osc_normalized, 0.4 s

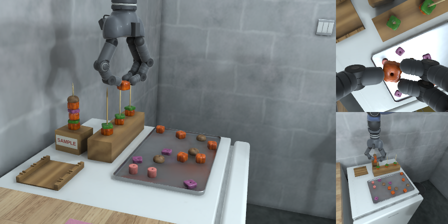R 812 -100 221, -1 0 -100, -60 -80 1, 19, tips 0 -22 158, 15 20 160, -15 19 160. Base. Camera 625 708 419, 8 -95 -31, -99 -11 6

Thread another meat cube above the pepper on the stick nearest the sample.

[0.224, -0.145, -0.008, -0.004, -0.005, -0.033, 0.95, 0.000, 0.000, 0.000, 0.000, 0.000, 0.000, 0.000, 0.000, 0.000, 0.000, 0.000, 0.000]
